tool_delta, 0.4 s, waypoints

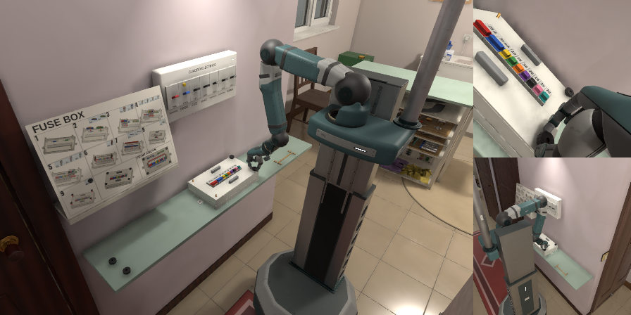R 107 856 1191, 1 100 5, -79 -2 61, 9, tips 15 29 124, 19 61 125, 6 45 62. Base. Camera 936, 1 56 83, 100 -3 0

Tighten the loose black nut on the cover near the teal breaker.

R498500499500502503491t508523492i500481492m500500500 B500500500
